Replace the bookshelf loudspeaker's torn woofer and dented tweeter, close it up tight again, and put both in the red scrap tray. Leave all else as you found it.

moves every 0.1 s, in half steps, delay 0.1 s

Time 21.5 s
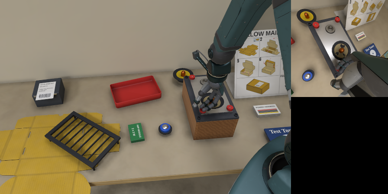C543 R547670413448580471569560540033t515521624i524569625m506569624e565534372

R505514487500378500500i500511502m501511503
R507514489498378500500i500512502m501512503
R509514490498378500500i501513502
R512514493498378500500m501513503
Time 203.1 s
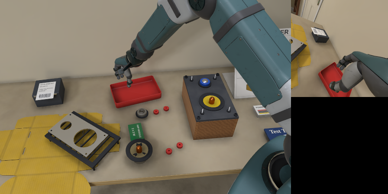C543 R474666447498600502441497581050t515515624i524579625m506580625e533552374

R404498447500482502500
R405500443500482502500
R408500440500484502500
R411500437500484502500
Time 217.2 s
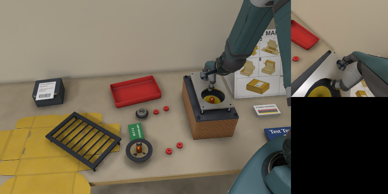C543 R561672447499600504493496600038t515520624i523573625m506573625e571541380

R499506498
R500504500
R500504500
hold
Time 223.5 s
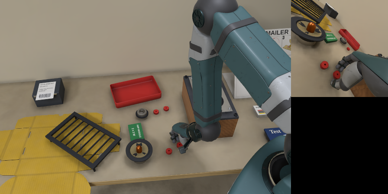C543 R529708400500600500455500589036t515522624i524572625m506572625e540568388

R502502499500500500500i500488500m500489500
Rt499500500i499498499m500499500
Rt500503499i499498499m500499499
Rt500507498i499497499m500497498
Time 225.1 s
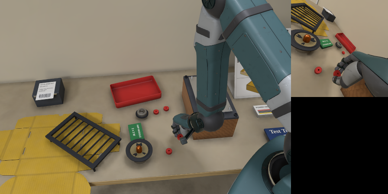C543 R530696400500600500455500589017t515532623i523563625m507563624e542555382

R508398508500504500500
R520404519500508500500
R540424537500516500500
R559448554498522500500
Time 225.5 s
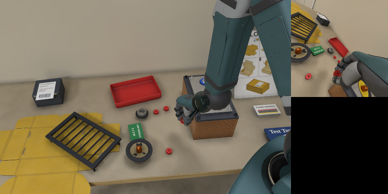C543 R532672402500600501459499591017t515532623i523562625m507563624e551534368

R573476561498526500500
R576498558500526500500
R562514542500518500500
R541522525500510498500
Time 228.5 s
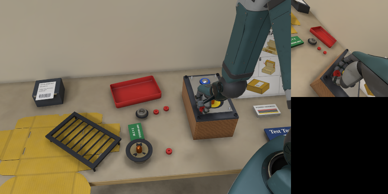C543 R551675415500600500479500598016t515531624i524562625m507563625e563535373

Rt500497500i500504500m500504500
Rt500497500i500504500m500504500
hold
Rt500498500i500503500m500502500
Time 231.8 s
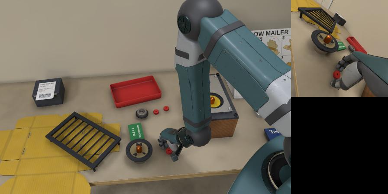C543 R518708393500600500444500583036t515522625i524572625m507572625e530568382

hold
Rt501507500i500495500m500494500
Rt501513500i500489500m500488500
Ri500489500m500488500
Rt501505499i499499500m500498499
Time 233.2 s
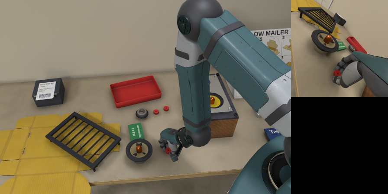C543 R518708393500600500444500583016t516532624i524563625m506563625e530568382

R500462500
R500432500
R500410500
R500398500
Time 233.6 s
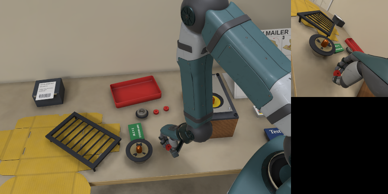C543 R518700393500600500444500583016t515532624i524563625m506563625e532560379

R501394502
R512396509500504498500
R526402521500510500500
R548426539498518500500
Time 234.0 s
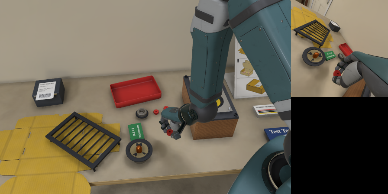C543 R519678394500600501445499583016t515532624i524563625m506563625e542538367

R569452552498524500500
R585478558500528500500t499507498i499496499
R593494558500530500500
R600500554500532500500
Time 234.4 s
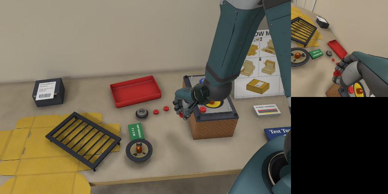C543 R532666403500600500459500591016t515532624i523563625m506563625e556528361

R605500549500532500500
R607500541500532498500
R611502536500530498500
R610506529500530498500
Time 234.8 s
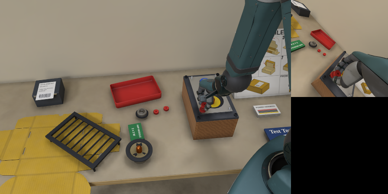C543 R553666413499600500482500598016t514532624i523563625m506563625e566528365

R606510522500530498500
R581518514500522498500
R552526507502512499500
R524520502502506499500
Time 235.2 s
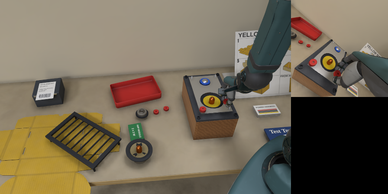C543 R572668417499600499500501600016t514532624i523563625m506563625e576530368

R510508500
hold
hold
hold
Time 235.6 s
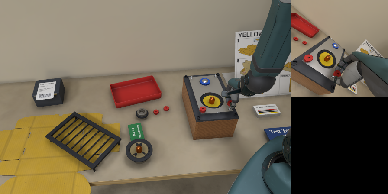C543 R576671418500600501504499600016t514532624i523563625m506563625e578532371

hold
hold
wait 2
R498504500
R497506497
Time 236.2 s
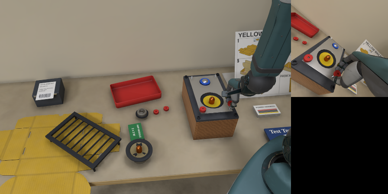C543 R576671418500600501504499600016t514532624i523563625m506563625e578532371

R499508498
R498508500
R500506500
R500506500i499495498m501496499
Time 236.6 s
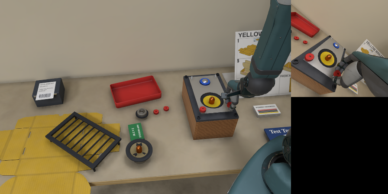C543 R576672417500600501504499600016t514532624i523563625m506563625e578533372

hold
hold
hold
hold
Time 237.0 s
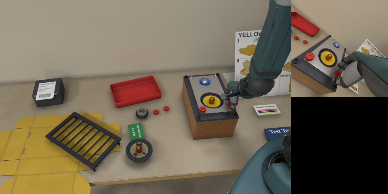C543 R576673417500600501504500600017t514531624i523562624m507563625e578534373

hold
R500506500
R500510500
R500510500
R500508500t501506499i500497499m500497499
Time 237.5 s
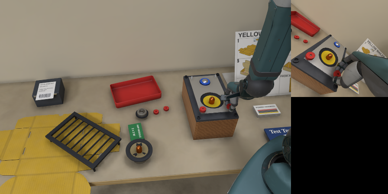C543 R576674417500600500504500600017t514531624i523562624m507563625e578535374

Rt500502500i500499500m500499500
Rt500499500i500501500m500501500
Rt500497500i500503500m500503500
Rt500497500i500504500m500504500
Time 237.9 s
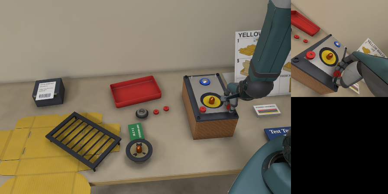C543 R576675417500600501504499600019t514530624i523563624m507565625e578536375

hold
Rt500498500i500501500
Rt501498500i500501501m500501500
R500498500t501498500i500501501
R500486500t501498500i500502500
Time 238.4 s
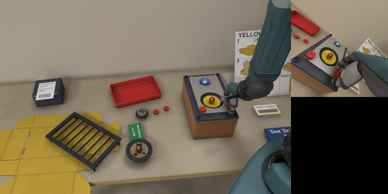C543 R576675417500600501504499600026t514527624i523567625m507568625e578536375

R498474501498498500500i500501500
R489462510498496500500
R476458521500494500500t500496500i500504500m499504500
R455468540500488500500
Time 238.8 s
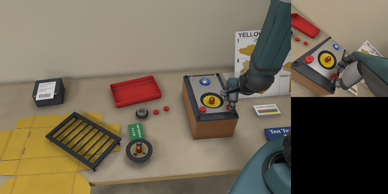C543 R574669419500600500502500600029t515525624i523568625m507569625e577532370

R434482558500484500500
R420492565500482500500m500501500
R415498561500482500500
R410500556500480500500
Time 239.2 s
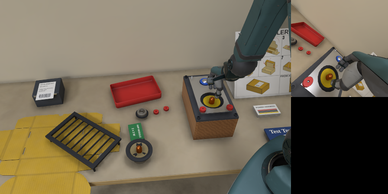C543 R561666431500600499490501599035t515522624i523572625m506572625e571531369

R407500551502482500500
R404500546502482500500
R403502542500482500500
R402506538500482500500
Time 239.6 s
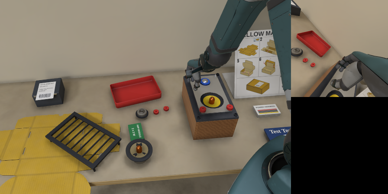C543 R541666442500600500476500597036t515522624i523572625m506572625e563535373

R405518532501484502500
R418544523501488502500
R436570517502490500500
R461590509502494500500
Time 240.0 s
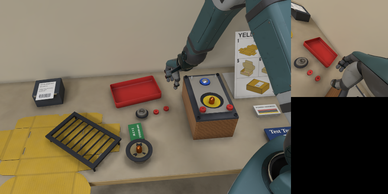C543 R523672448500600500466500594036t515522624i523572625m506572625e554543378

R481600501500498500500
R494600499
R498596500
R500576500502500500500
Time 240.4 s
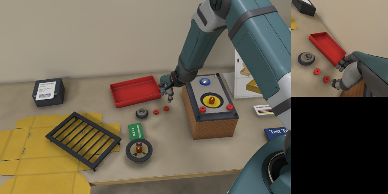C543 R520693449500600499464501593036t515522624i523572625m506572625e548559387

R500552498
R502524499
hold
R500500500
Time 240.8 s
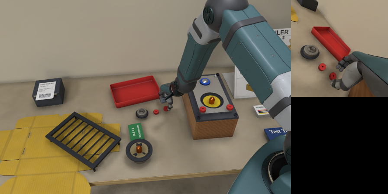C543 R520702449500600500463500593036t515522624i523572625m506572625e546569391

hold
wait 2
R500514500
R498528500
R498530500
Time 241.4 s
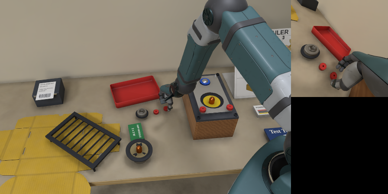C543 R520705449500600500463500593036t515522624i523572625m506572625e546570391

R500522500
R500510500
R500504498
hold
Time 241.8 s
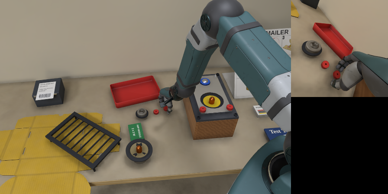C543 R519708449500600500463500593036t515522624i523572625m506572625e546574393

Rt500511500i500489500m500488500
hold
Rt500511500i500489500m500489500
Rt501504499i500499500m500499499
Rt501507498i500500499m500499498
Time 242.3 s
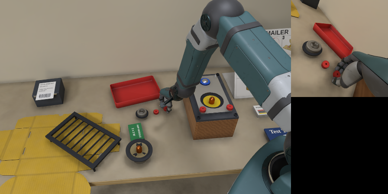C543 R519708449500600500463500593018t514529625i524562625m506562626e546574393

Rt501511497i499498499m500497498
Rt501509498i499497499
Rt501509498i499496499m500495499
Ri499495499m500494498
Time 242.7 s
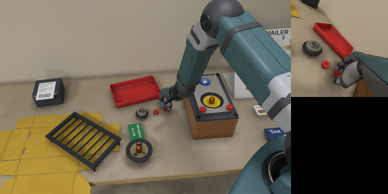C543 R519708449500600500463500593017t515531624i524563625m506563625e546574393

hold
hold
R500486500
R500466500
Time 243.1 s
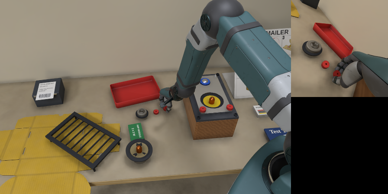C543 R519708449500600500463500593017t515531624i523562625m507562625e546574393

R500438502
R500418500
R500404500
R502400500
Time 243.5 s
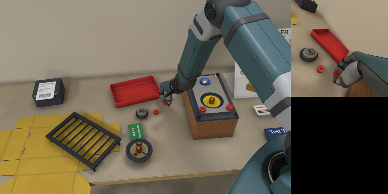C543 R519696449500600500463500593017t515531624i523562625m507562625e547564389

R507400506
R518404511500504500500
R538420520500510500500
R561438529498514500500
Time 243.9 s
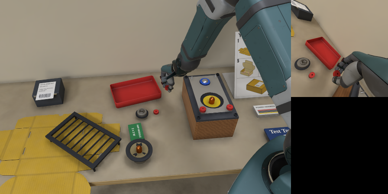C543 R521675450500600501465499594017t515531624i523562625m507562625e551548381

R579464538498516500500
R591486541500518500500
R598498537500520500500
R601500533500520500500
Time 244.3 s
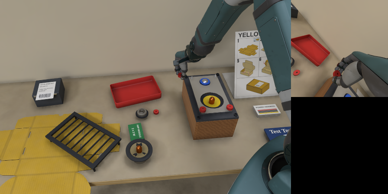C543 R534666456500600500474500597017t515531624i523562625m507562625e560543380

R602500529500520500500
R600500527500520500500
R599504523500518500500
R595510517500516498500
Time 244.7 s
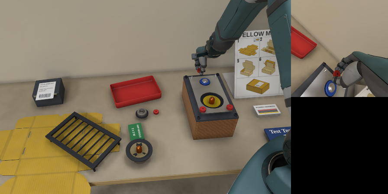C543 R557666463499600500491500600017t515531624i523562625m507562625e569544382

R569518511500512498500
R540524506500508500500t500509497m499495498
R518518500
hold
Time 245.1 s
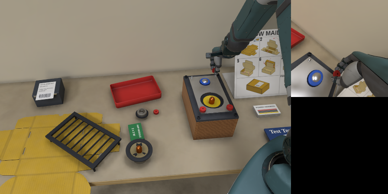C543 R571669466500600500500500600017t515531624i523562625m507562625e576547385

hold
hold
hold
hold
hold
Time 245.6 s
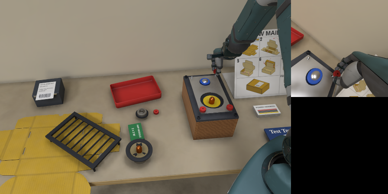C543 R573671466500600500501500600016t515531624i523562625m506562625e576547385

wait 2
R500504500
R498506500
R498508500
R498508500
R500508500
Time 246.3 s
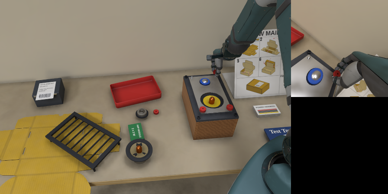C543 R572672466500600500501500600016t514531624i523562625m506562625e576548385

R500506500
hold
hold
hold
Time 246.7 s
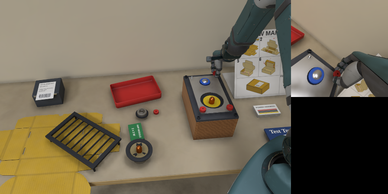C543 R572673466500600500501500600016t514531624i523562625m506562625e576549386

hold
Rt499508498i500495498
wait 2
R500504500
R500510500t502509498i499497499
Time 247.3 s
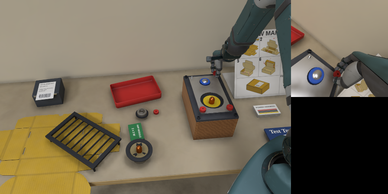C543 R572673466500600500501500600016t513531624i524561625m506562625e576549386

R500510500
R500508500t502507499m500497499
Rt500502500i500499500m500499500
R500502500t499499500i500501500m500501500
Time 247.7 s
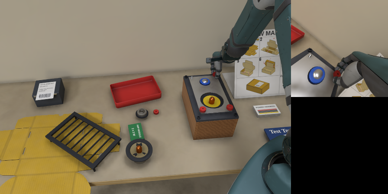C543 R572675466500600500501500600016t514531624i524562625m506562625e576550387

Rt499497500i500503500m500503500
Rt499496500i500504500m500504500
hold
Rt501498500i500503500m500503500
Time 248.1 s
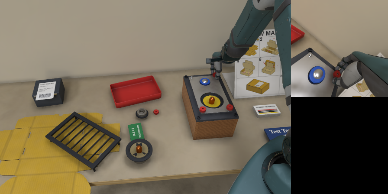C543 R572675466500600500501500600022t513528624i524564625m506565625e576550387

Ri500502500
Rt502499500i500502500
hold
R500498500t501499500m501501500
R500486500
R498472500
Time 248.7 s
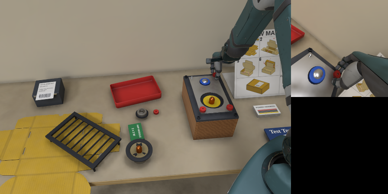C543 R572675466500600500501500600028t515525624i524568625m506568625e576550387

R484462498500496500500
R464458495500492500500t500496500i500504500m500504500
R434468490500488500500
R409482484500482500500
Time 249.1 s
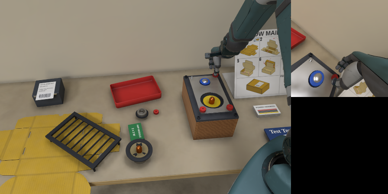C543 R569668465500600500498500600030t515524624i524569625m507570625e574545383

R398494479500480500500
R395498474500480500500
R396500470500480500500
R397500468500480500500
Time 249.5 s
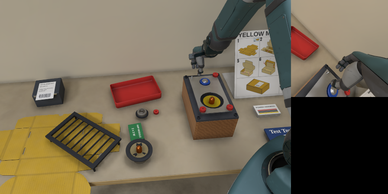C543 R549665461500600500484500599036t514521624i524572625m507573625e565543381

R396500464500480500500
R397500460500480500500
R400506455500480500500
R407516452500480500500
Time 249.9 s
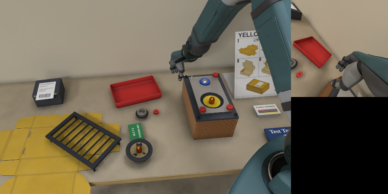C543 R530666455500600500471500596036t514521624i524572625m507573625e556542378

R420542457500484500500
R438568466500488502500
R462590478500492502500
R482600489
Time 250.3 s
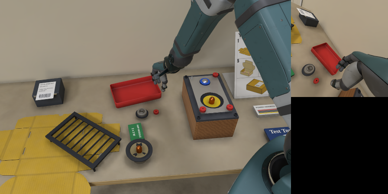C543 R511674446500600500458500591036t514521624i524572625m507573625e547547379

R493602496
R499596498
R500578498
R500552500
